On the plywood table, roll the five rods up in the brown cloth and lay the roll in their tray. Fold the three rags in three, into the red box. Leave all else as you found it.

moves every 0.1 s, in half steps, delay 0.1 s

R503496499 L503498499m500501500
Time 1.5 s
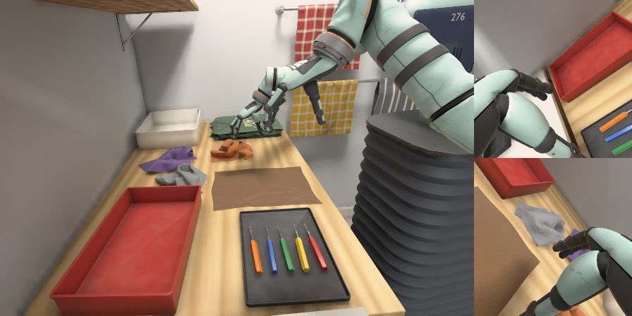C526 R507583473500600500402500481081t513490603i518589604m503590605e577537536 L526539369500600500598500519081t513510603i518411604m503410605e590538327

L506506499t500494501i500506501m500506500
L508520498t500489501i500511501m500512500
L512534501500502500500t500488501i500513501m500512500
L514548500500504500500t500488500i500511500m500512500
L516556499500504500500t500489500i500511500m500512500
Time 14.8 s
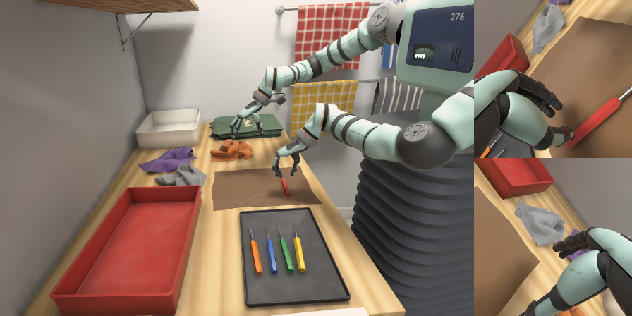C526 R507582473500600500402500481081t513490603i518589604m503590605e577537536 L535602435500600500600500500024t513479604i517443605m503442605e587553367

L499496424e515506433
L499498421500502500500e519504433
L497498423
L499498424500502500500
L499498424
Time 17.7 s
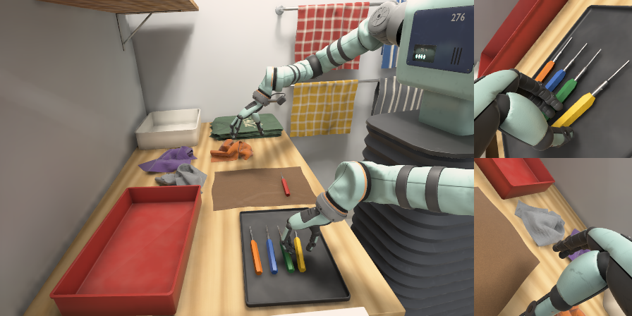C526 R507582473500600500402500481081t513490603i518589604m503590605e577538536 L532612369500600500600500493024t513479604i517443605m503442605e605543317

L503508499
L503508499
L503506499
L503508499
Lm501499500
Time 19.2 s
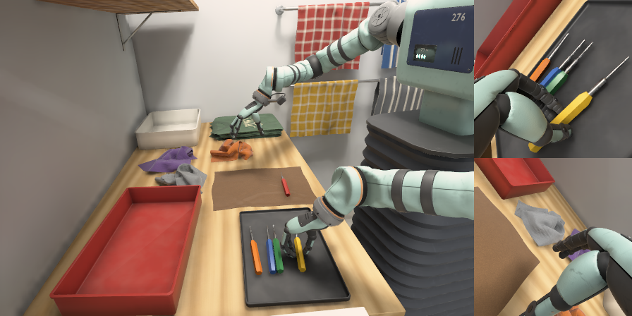C526 R507582473500600500402500481081t513490603i518589604m503590605e577538536 L531615369501600500600499493013t512476605i517450606m503449606e605545319

Lt501494498i500503499m500501499
Lt501488497i500507498m500502499
Lt502483495i500510497m500503498
Lt502483495m500504498
Li500510496
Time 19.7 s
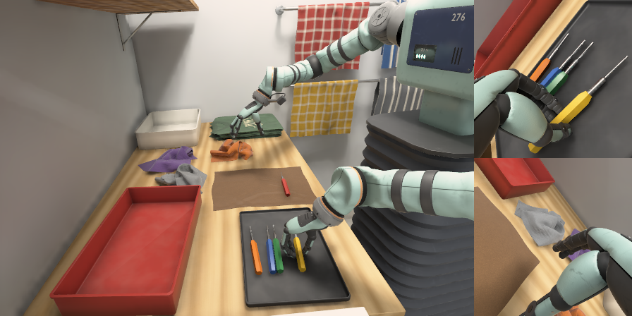C526 R508582473500600500402500481081t513490603i518589604m503590605e577538536 L531615369501600500600499493011t513474605i518451606m503450605e605545319

Lt501484495
hold
hold
L504490498
L504470501
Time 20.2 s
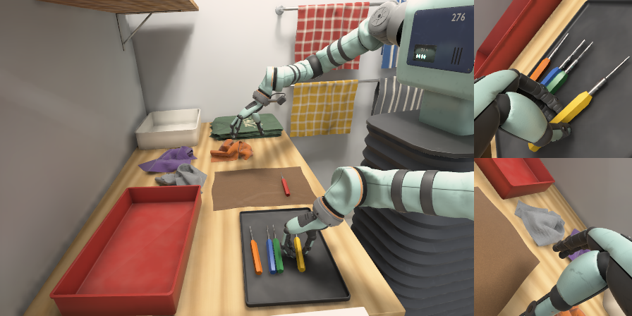C526 R508582473500600500402500481081t513490603i518589604m503590605e577538536 L531615369501600500600499493011t512474605i518451605m503450605e605545319

L502448511
L501440523
L504456544
L503478563500498500500e474508531
L500490570
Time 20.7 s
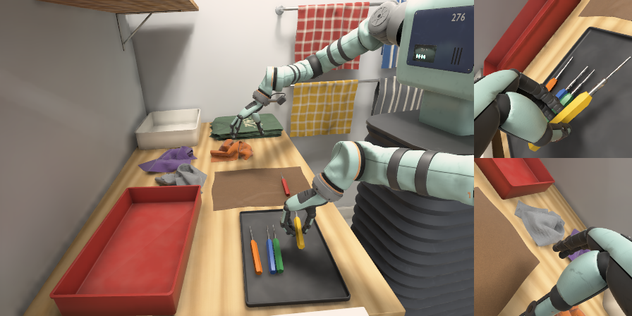C526 R508582473500600500402500481081t513490603i518589604m503590605e577537536 L532604376501600500600499493011t512474605i518451605m503450605e603542318

L502496572500498500500
L503498573
L503496573500498500500
L502496572
L502496572501498503500e476514556
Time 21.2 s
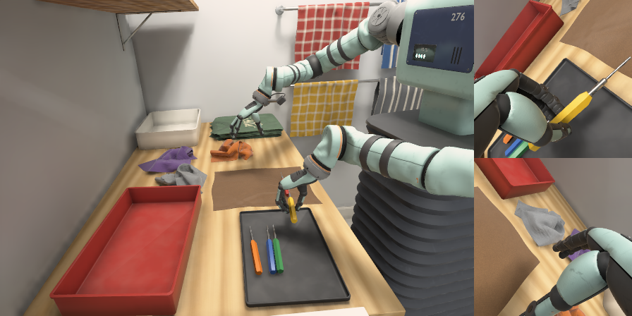C526 R507582473500600500402500481081t513490603i518589604m503590605e577537536 L531603397502600500600498495011t512474605i518451605m503450605e596548332

L504496571501498503500
L503498570500498500500
L502498572500498500500
L502496572
L503496570502498501500t503485496i499511497m501506498e484504565
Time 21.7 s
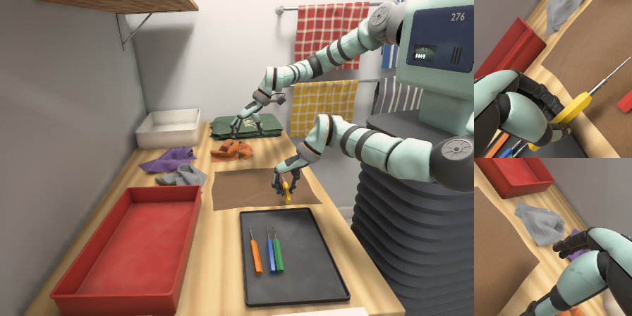C526 R507582473500600500402500481081t513490603i518589604m503590605e577537536 L531604417501600500600499497011t512474605i518451605m503450605e590552348

L504496571502496501500e486500566
L504496571e489498568
L502500567e492496568
L502514560499498502500e494496564
L505528549e491490555
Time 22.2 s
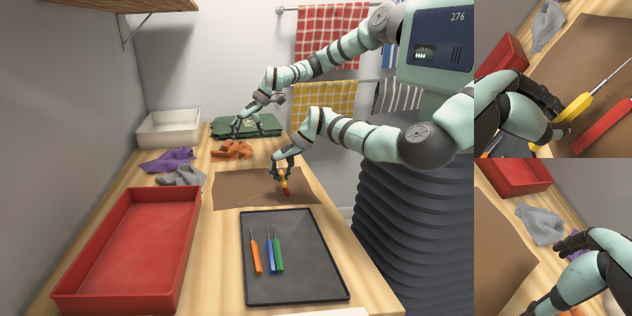C526 R507582473500600500402500481081t513490603i518589604m503590605e577537536 L531604437501600500600499499011t513474605i519451606m504450605e587553367

L503532527502500501500e487484533
L501528506e489484512
L501514498e492490504
hold
hold
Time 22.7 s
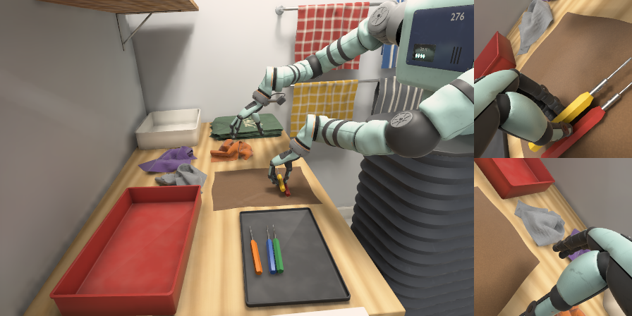C526 R507583473500600500402500481081t513490603i518589604m503590605e577537535 L531612442500600500600500500011t513474605i519451606m504451605e585550375

hold
L501500498500496500500
L498504496500492500500e496492509
Le493492507
R501498498
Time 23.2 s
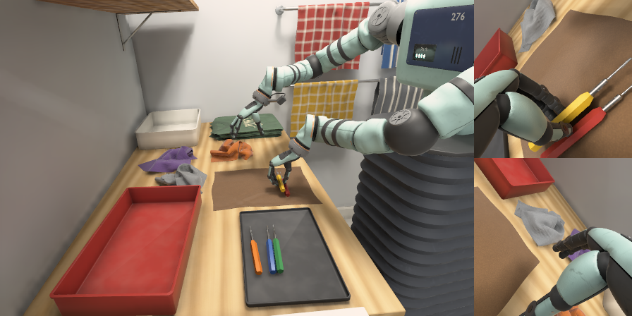C526 R508582473500600500402500481081t513490603i518589604m503590605e577537535 L531612442501600500600499503011t513474605i519451606m504450605e584549376

hold
hold
L501498498
hold
hold
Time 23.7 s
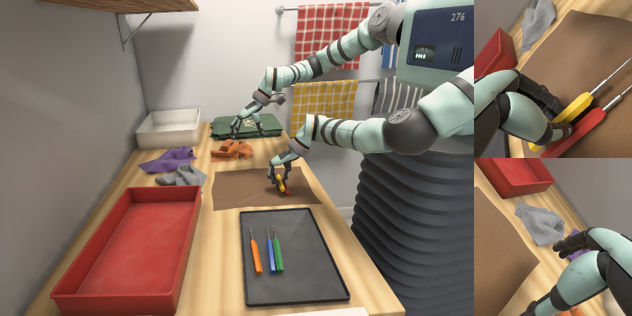C526 R507583473500600500402500481081t513490603i518589604m503590605e577538535 L531612442501600500600499503011t513474605i519451606m504451605e584549376

hold
hold
L503496499
hold
L501498498
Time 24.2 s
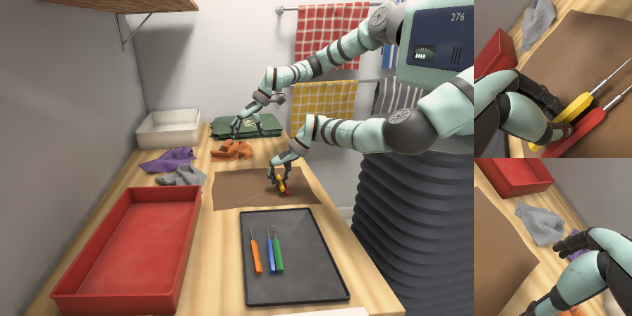C526 R507583473500600500402500481081t513490603i518589604m503590605e577538535 L531612442501600500600499503011t513474605i519451606m504450605e584549376

hold
Lt502488496i499508496m500503498
Lt501496499i499503499m500501499
Lt500501500i500499500m500499500
Lt500501500i500499500m500499500
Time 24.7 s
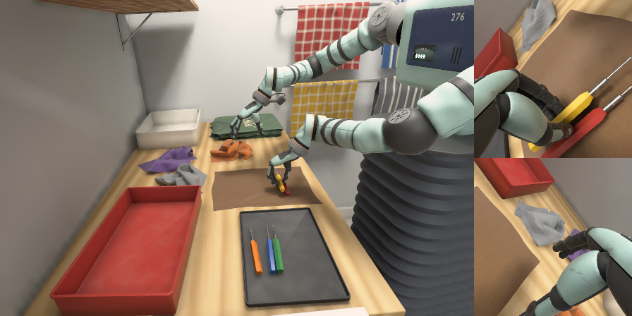C526 R507583473500600500402500481081t513490603i518589604m503590605e577538535 L531612442501600500600499503012t513475605i518450606m504450605e584549376

Lt500502500i500498500m500498500
Lt500502500i500498500m500497500
Lt500505500i500493500m500495500
hold
Lt500503499
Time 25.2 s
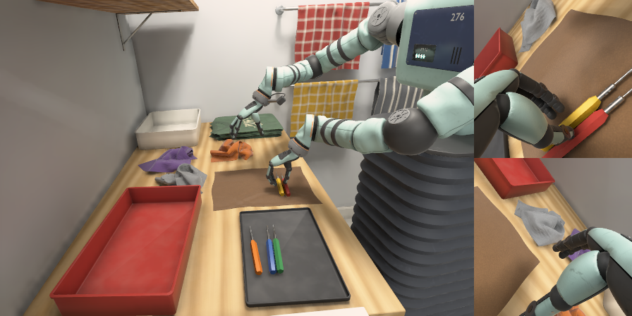C526 R507583473500600500402500481081t513490603i518589604m503590605e577538535 L531612442501600500600499503021t513479605i518445606m504445605e584549376

Lt500500499i499499499
Lt500497500m499499500
hold
Lt500498500
hold
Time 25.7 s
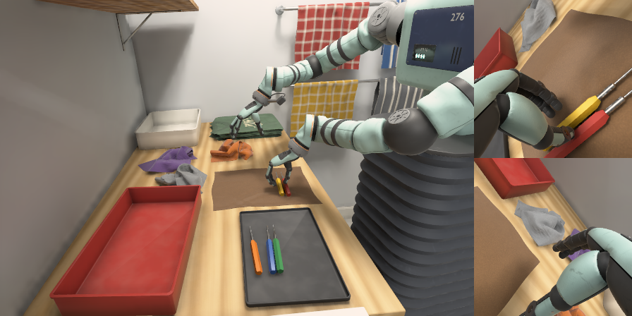C526 R507583473500600500402500481081t513490603i518589604m503590605e577538536 L531612442501600500600499503023t513479605i518443605m503443605e584549376

hold
hold
hold
hold
L504496498
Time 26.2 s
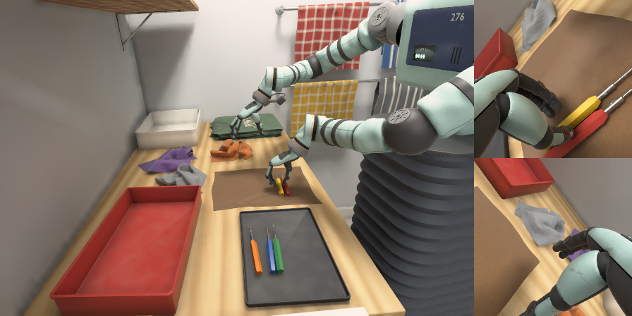C526 R507583473500600500402500481081t513490603i518589604m503590605e577538535 L531612442501600500600499503022t513478604i518443605m503443605e584549376

hold
hold
L502482497
L500466493
L495454479
